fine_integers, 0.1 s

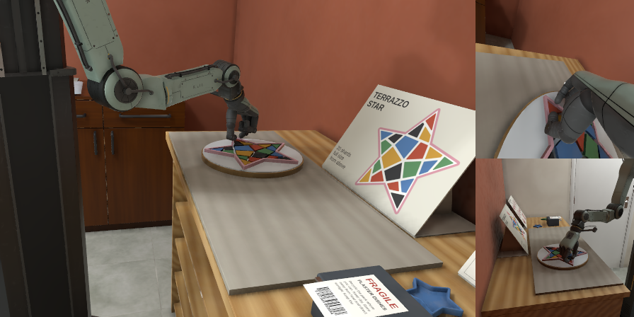R 101 593 40, 0 0 -100, -7 100 0, 12, tips 23 35 129, 23 78 131, 8 53 81, -14 50 73. Base. Camera 854 -368 409, -58 74 -34, 77 63 7
10129,59347,4029,1073,-31382,-4,1185,2257,3452,12898,2320,7785,13091,788,5309,8099,-1362,4984,7253,0,0,0

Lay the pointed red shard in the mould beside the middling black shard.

10178,59436,5782,1071,-31384,-11,1176,2265,3475,12906,2302,7802,13090,788,5209,8546,-1362,4884,7600,-1,-6,0
